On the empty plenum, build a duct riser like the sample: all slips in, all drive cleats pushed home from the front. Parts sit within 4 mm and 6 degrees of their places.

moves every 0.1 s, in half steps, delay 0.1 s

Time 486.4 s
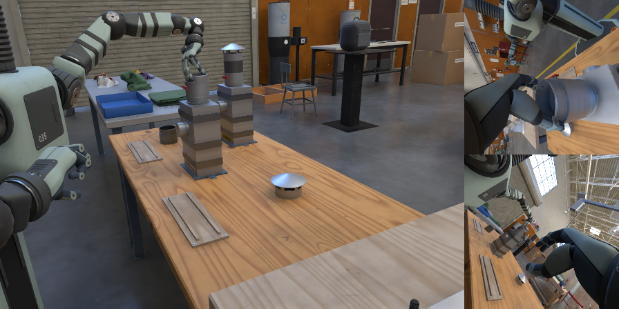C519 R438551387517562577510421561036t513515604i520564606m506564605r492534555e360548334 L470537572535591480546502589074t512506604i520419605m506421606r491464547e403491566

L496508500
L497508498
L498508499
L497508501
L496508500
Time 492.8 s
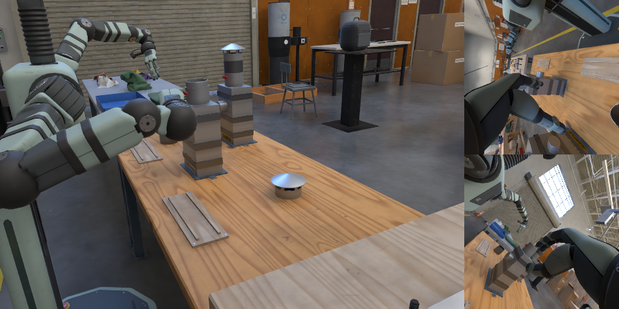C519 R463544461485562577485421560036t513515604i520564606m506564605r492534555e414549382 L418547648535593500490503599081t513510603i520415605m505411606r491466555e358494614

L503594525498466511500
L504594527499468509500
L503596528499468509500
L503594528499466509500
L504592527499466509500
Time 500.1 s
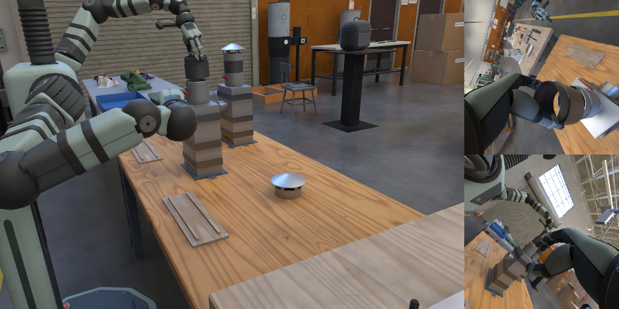C519 R463544461485562577485421560036t513515604i520564606m506564605r492534555e414549382 L470520574516598507457500590076t512504605i520415606m505417606r491464547e382478593

L494506498
L496508500
L496508500
L494508501
L496508502
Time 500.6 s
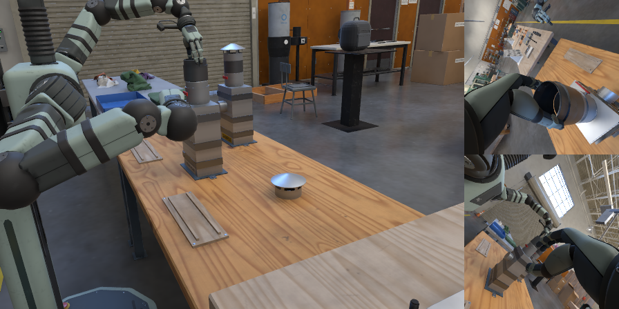C519 R463544461485562577485421560036t513515604i520564606m506564605r492534555e414549382 L469523573511599503457502590076t512504605i520415606m505417606r491464547e383479595

L499508502
L499510502
L496510502i497511502m501512499
L494508501
L496508500
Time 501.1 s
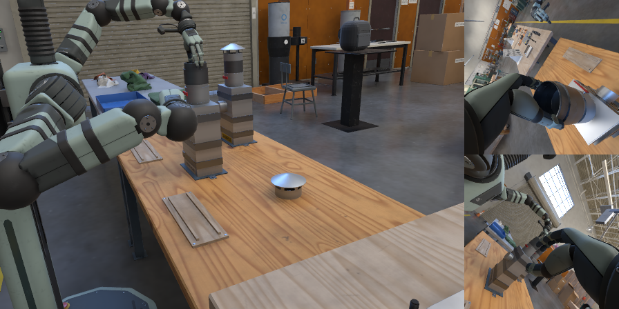C519 R464544461485562577485421560036t513515604i520564606m506564605r492534555e413549382 L469526573511599503457502590076t512504605i520415606m505417606r491464547e383480595

L496508500
L497508501
L497508501
L496508500
hold
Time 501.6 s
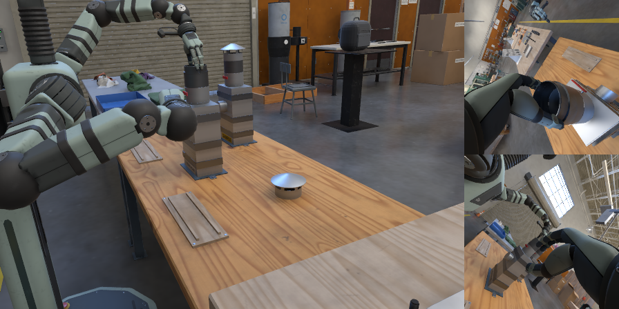C519 R463544461485561577485421560036t513515604i520564606m506564605r492534555e413549382 L469528573511599503457502590075t512504605i519416606m505417605r491464547e383481596

L499498502
L498498503
hold
hold
Lt502477502i499509502m501513500
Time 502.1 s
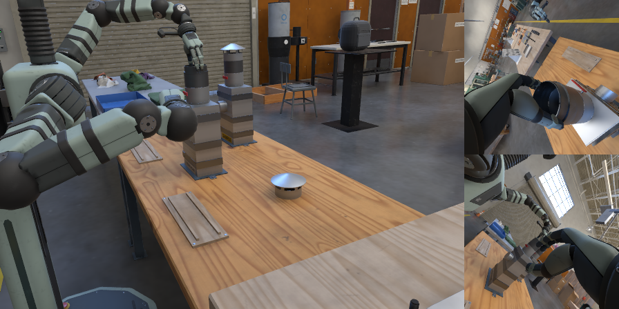C519 R464544461485561577485421560036t513515604i520564606m506564605r492534555e414549382 L469528573511599504457501590075t512504605i519416606m505417605r491464547e383480596

L497500501
Lt502481502i499508502m501510500
Lt500493501i499503501m500504500
L496498500t500501500i500501500m499500500
Li500501500m500499500
L496498502i499500500
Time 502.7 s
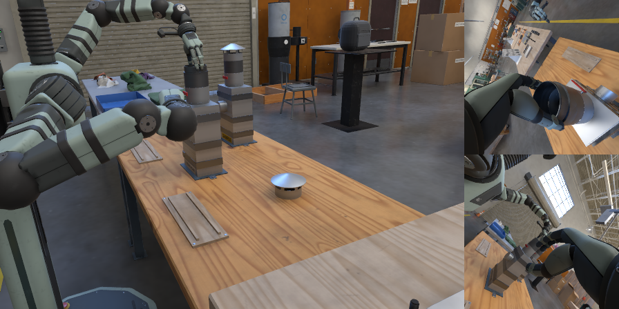C519 R463544461485561577485421560036t513515604i520564606m506564605r492534555e414549382 L469528573511599504457502590078t512505605i519414605m505416605r491464547e383480596

Lt500499500i500499500m501498500
Lt500501500i500498499m500497500
Lm500497500
L497496501
L496482500i499499500
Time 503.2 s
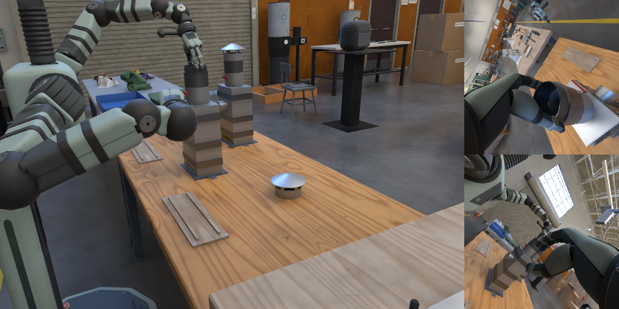C519 R463544461485561577485421560036t513515604i520564606m506564605r492534555e414549382 L469528573511599503457502590081t512508604i519413605m505413606r491464547e383480596

L493460500i499498499
L487436499i500497499
L477420492t501501500m500498500r500501504
L455422481i501499500r500502505
L436442473r500502506
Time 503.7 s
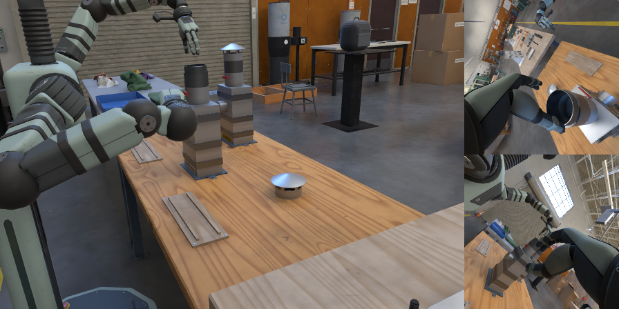C519 R464544461485561577485421560036t513515604i520564606m506564605r492534555e413549382 L466513571511599503457502590081t512509604i519411604m505412606r491465549e381476593

L426490471t500501500i501500500r500501504
L423534472r500500503
L434548477
L452540481
L474524488r500500501
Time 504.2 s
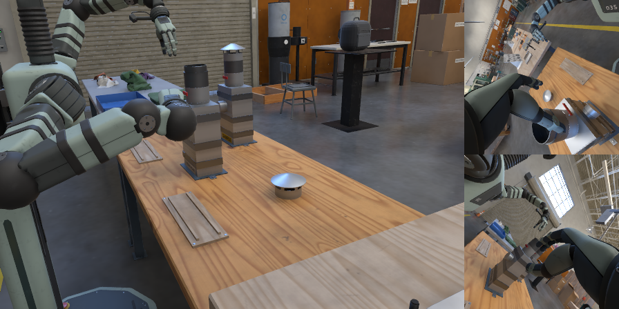C519 R463544461485562577485421560036t513515604i520564606m506564605r492534555e414549382 L448515564511599504457502590081t512510603i520412605m505411606r491466555e364475597

hold
hold
L497498501
hold
R497506501e500506500 L496506502e507512504
R497520501e500520500 L497520501e507526504
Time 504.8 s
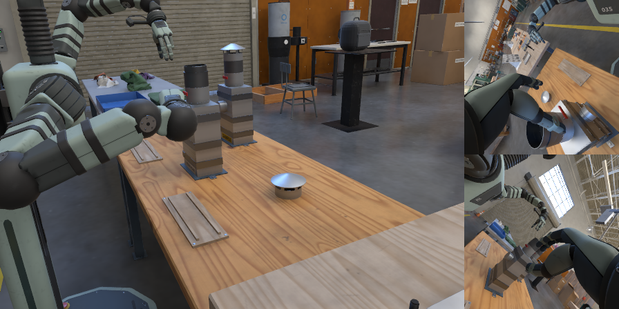C519 R463544461485562577485421560036t513515604i520564606m506564605r492534555e414549382 L446517562511599503457502590081t512510603i520413605m505411606r491466555e361476599

R497534501e502536501 L497536501e504536500
R497544501e500540500 L497546501e502540501
R497548501e498538499 L497548501500500500500e502542501
R497544501e500538500 L496544502e502542501
R497540501e502540501 L496540502e502542501
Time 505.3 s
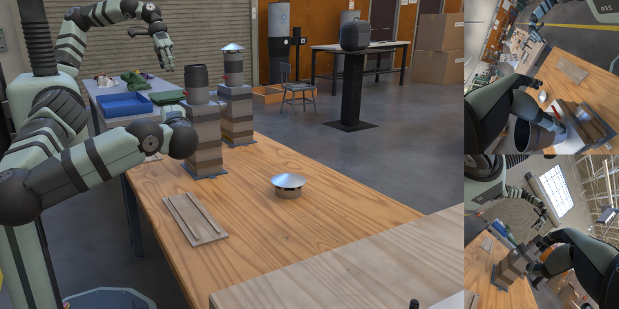C519 R463554461485561577485421560036t513515604i520564606m506564605r492534555e413557382 L446528562511599503457502590081t512510603i520413605m505411606r491466555e362486600

R497538501e502540501 L497538501e503540499
R497538501e502540501 L497538501e501538498
R497534501e502538501 L497536501e501538498
R497534501e502538501 L497536501e501538498
R496530502e503538499 L497532501e502538497
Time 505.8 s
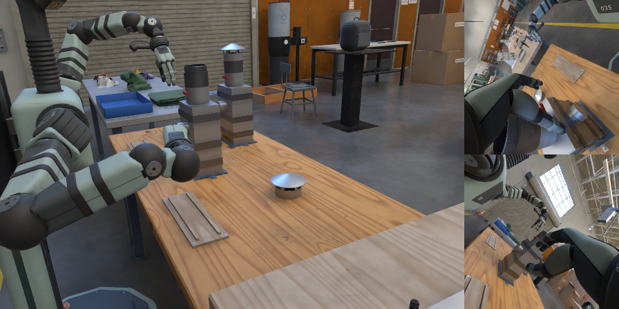C519 R463566461485561577485421560036t513515604i520564606m506564605r492534555e413568382 L446539562511599504457502590081t512510603i520413605m505411606r491466555e362497600

R498518503e504532500 L497518501e500528496
hold
R497498501
hold
hold
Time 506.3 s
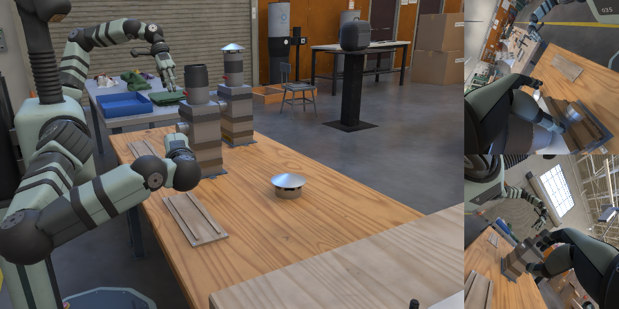C519 R463570461485562577485421560036t513515604i520564606m506564605r492534555e414575382 L446543562511599504457501590081t512510603i520413605m505411606r491466555e362503599

hold
R511478498497502508500t500496500i500503500m499503500
R525454495495502518500t500493500i500506500m499507500
R537444495495504526500t500490500i500510500m500510500
R547444497495508530500t500489500i500511500m500511500
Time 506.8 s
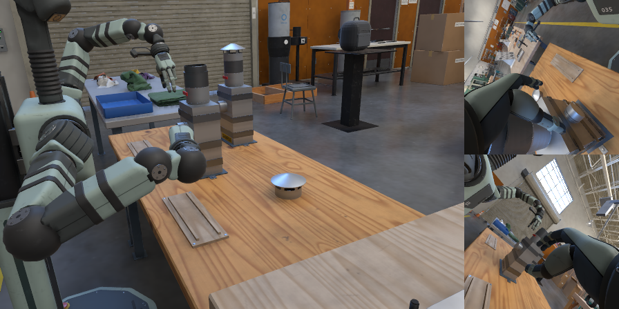C519 R466565460482562577491421561041t513513604i520566606m505566605r492534555e417573383 L446543562511599504457502590081t512510603i520413605m505411606r491466555e362503599

R556466505497514531500t500488500i500512500m500511500
R561494515497518531500t500488500i500511500m500511500
R563518521498520529500t500488499i500511499m500512500
R567534526498524529500t500491499i500508499m500509500
R568542527499526528500
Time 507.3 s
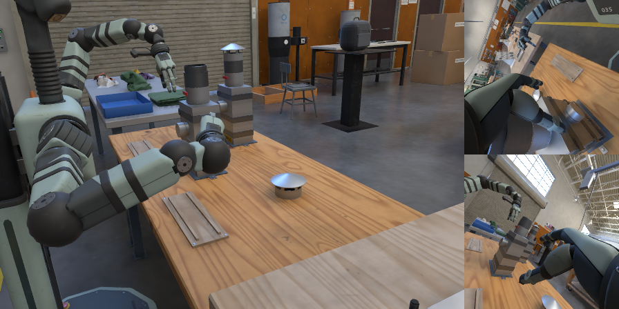C519 R484560463474557578526426562080t512494604i520586605m505585606r492534555e427568385 L446543562511599504457502590081t512510603i520413605m505411606r491466555e362503599

R565544528500524526500
R567546529499526528500m500501500
R567546529497526527500
R566546530497526527500
R566546530497526527500
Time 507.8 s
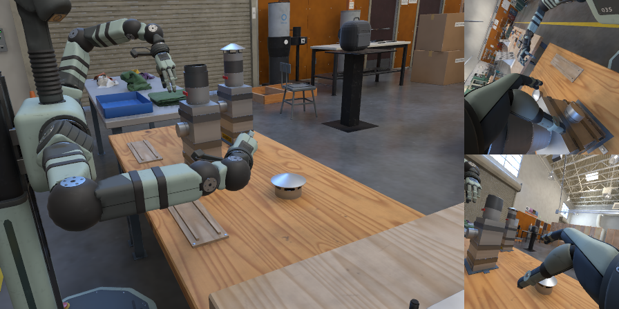C519 R504573471478552583558439554081t512490603i520587605m505589606r492534555e435563388 L446543562511599504457501590081t512510603i520413605m505411606r491466555e362503599

R567546529498524525500
R566548530500524526500
R565550532501524529500
R564552534501524529500
R562556540502522530500
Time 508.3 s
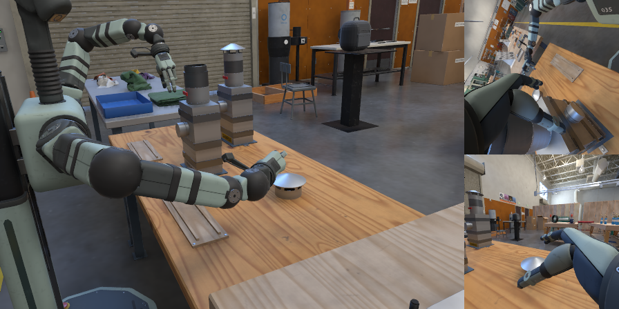C519 R521585478483548586580456540081t512490603i520587605m505589606r492534555e450553398 L446543562511599504457501590081t512510603i520413605m505411606r491466555e362503599

R559562545504518531500
R556570550507514533500
R552574552510512533500
R548576555511512531500
R543570551511510528500
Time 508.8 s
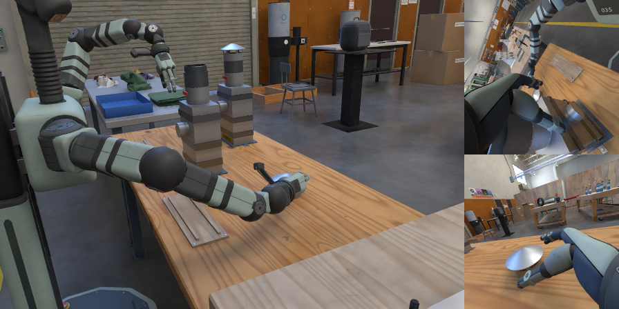C519 R538603491483538591595482525081t512490603i520587605m505589606r492534555e465560417 L446543562511599504457501590081t512510603i520413605m505411606r491466555e362503599

R533556540509508523500
R524540530506506516500
R513522518504504509500
R503508507501502506500
hold
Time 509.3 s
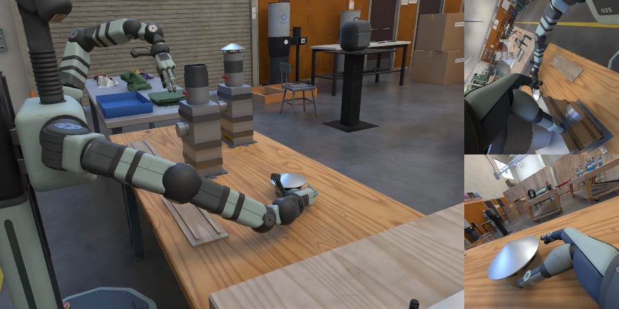C519 R547617501482527595598500518081t512490603i520587605m505589606r492534555e470576433 L446543562511599503457502590081t512510603i520413605m505411606r491466555e362503599

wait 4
R497496501
hold
hold
hold
R492504509501500498500
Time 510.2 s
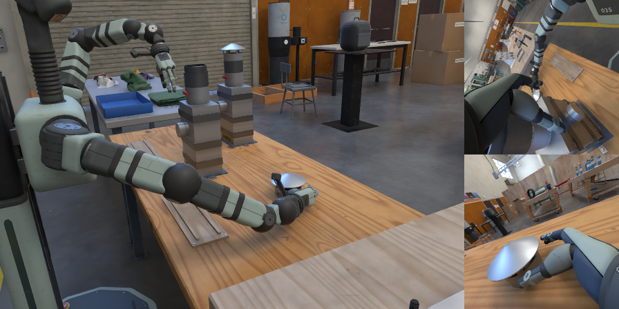C519 R547617501483527595598500518081t512490603i520587605m505589606r492534555e470576433 L446543562511599503457502590081t512510603i520413605m505411606r491466555e362503599

R487510520
R485510531501500498500
R487504535
R491502530
R492500521r500500501
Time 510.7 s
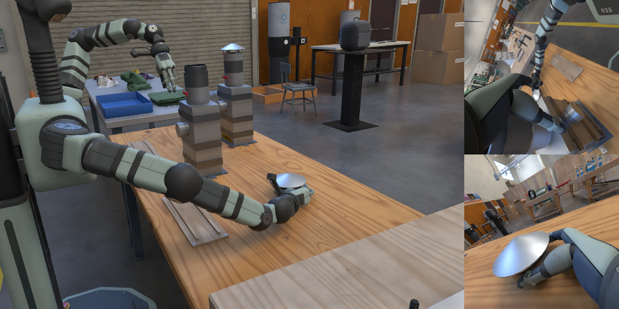C519 R545619507483527595598499518081t512490603i520587605m505589606r492534555e471576435 L446543562511599503457502590081t512510603i520413605m505411606r491466555e362503599

R496500510
R498500503t500501500i500499500m500499499
Rt501500500i500496500m500496500
R496500502i500496500m500496500
R496500502500500500500i500502499m500495500
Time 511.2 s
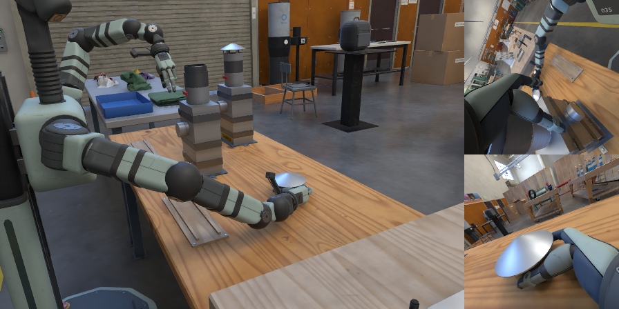C519 R545619509483527595598499518081t513489603i519584606m505587605r492534556e471576436 L446543562511599503457502590081t512510603i520413605m505411606r491466555e362503599

Rt500501501m500495500
Rm500495500
Rm500495500
Rm500495500
Rm500495500
Rt500509503i500501500m500498500r500500499
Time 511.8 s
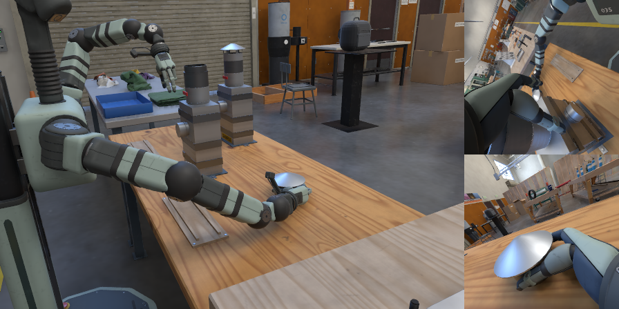C519 R545619510483527595598498518081t513488602i519584606m505580605r492534556e471576436 L446543562511599503457502590081t512510603i520413605m505411606r491466555e362503599

Rt500518504i500496501m500494500r500500498
R496496502t500528504i500491502m500489499r500500497 L497498505
R497480501t500527504i500490502m500486499 L495498526
R496456502t500525503i500488502m500484499r500500498 L495496552
R487430509501502498500m500484498r500500498 L492494576
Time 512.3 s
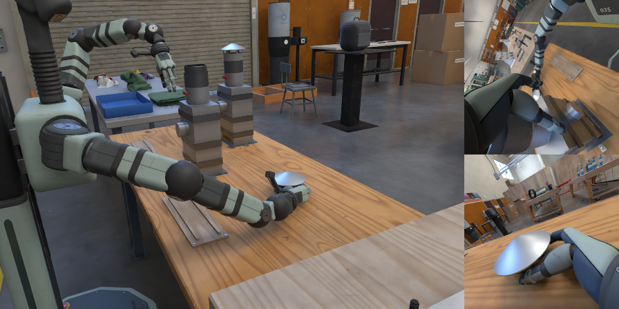C519 R544618510483527595598499518074t512495605i519582606m505580605r492534553e471575435 L446543565511599504457501590081t512510603i520413605m505411606r491466555e361503599

R475414517t502520501i500491501m500486498r500500498 L488494592
R462408526500504500500t501512498i500496499m500496499r500500498 L490494601
R452410534500506500500t501508497i500497498r500500498e489438462 L496496602
R447410538500506500500t500509496i500493498m500496500r500500498 L505504603500500500500
R457426530500504500500t501518491i500482495m500482497r500501498 L508508581
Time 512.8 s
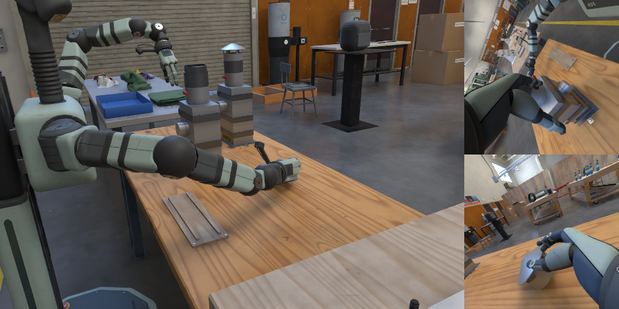C519 R537596516487527595599498514031t514522606i519569607m505564603r492534550e470557425 L444542590511599503457502590081t512510603i520413605m505411606r491466555e360503600

R479464515t499502500i501509499m500501502r500500506 L504504538
R493492503i501510499m500501502 L500500507
Ri500511501m500504503
Rt499500501i500497500m500496501
Rt500504500i500495500m500495500
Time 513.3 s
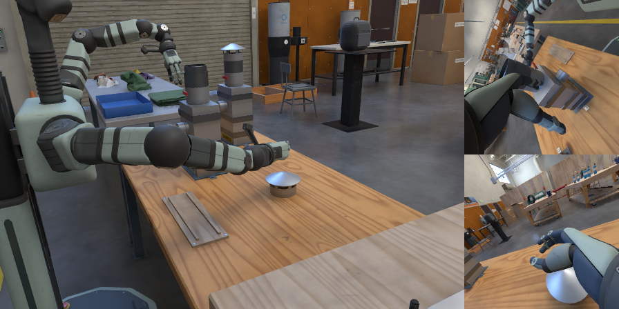C519 R532587520488527596599498513025t513528604i520571605m505560605r492534555e468551422 L446544601511599503457502590081t512510603i520413605m505411606r491466555e363504600

Rt500505500i500495500m500494500
Rt500504500i500495500m500494500
Rt500504500i500495500m500495500
Rt500504500i500495500m500494500
Rt500504500i500494500m500494500
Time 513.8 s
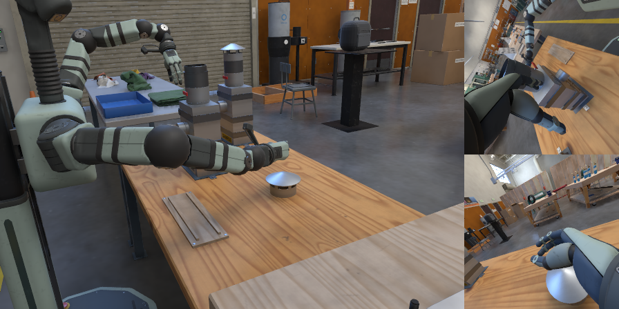C519 R532586520488527596599498513012t513532605i520563606m505551606r492534556e468551422 L446544601511599503457502590081t512510603i520413605m505411606r491466555e363504600

Rt500503500i500494500m500494500
Ri500494500m500494500
R493496493500502500500t500493500i500492500m500504500
R478488479498506499500t500489500i500497500m500510500
R463478462494510498500t500486500i500502500m500513499
